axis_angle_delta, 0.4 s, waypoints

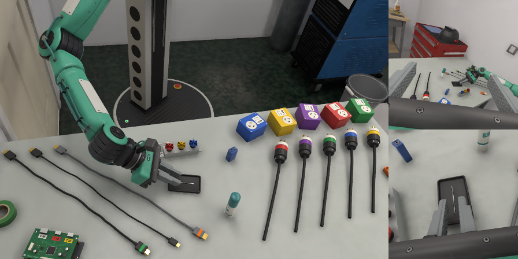R 556 -577 29, 64 50 -58, 61 -79 0, 16. L 603 71 464, 25 -97 -7, -95 -26 17, 110. Camera 823 -943 745, -36 56 -75, 76 64 11

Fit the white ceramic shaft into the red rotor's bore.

right position: -3.9 1.6 4.9; rotation: 0.02 -0.02 1.00 5.0
left position: 0.0 0.0 0.0; rotation: -0.72 -0.69 0.04 0.1
